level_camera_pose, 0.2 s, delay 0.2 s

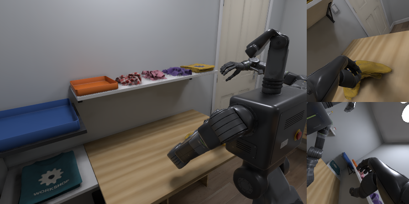R 460 256 1098, -76 65 -5, -55 -67 -51, 60, tips 15 9 124, 21 84 126, 4 85 126, -13 85 121, -27 86 109. L 357 595 973, 1 99 16, -5 16 -99, 0, tips 15 -46 121, 20 -58 125, 4 -56 124, -12 -54 122, -28 -56 109. Base. Camera 1493, -2 35 94, 100 5 0
R615564524424565495445433449060t500500500i500500500m500500500r500500500l500500500 L589649493501599516495516401000t500500500i500500500m500500500r500500500l500500500 B500500500

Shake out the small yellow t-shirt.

R615567525425566494443431454061 L582632491503597525493525403000t502488495i499511496m500502499r500501500l500499500
